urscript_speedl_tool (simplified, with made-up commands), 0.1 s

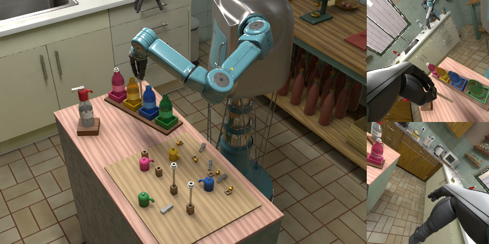R -165 973 2056, 0 100 0, -98 0 -20, 96, tips 15 -12 123, 21 106 124, 4 106 125. L -162 931 1413, 0 100 0, 48 0 -88, 12, tips 15 -32 125, 24 -59 126, 6 -59 126. Base. Camera 2098, 0 63 77, 100 0 0

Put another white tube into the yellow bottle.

right: speedl(in_tool([0.000, 0.000, 0.000, 0.00, 0.00, 0.00]), a=5)
right: rq_move(0)
right: set_thumb([0.000, 0.000, 0.000])
right: set_index([0.000, 0.000, 0.000])
right: set_middle([0.000, 0.000, 0.000])
left: speedl(in_tool([0.047, -0.221, -0.055, -0.02, 0.01, 0.05]), a=5)
left: rq_move(255)
left: set_thumb([0.000, 0.000, 0.000])
left: set_index([0.000, 0.000, 0.000])
left: set_middle([0.000, 0.000, 0.000])
set_base([0.000, 0.000, 0.00])
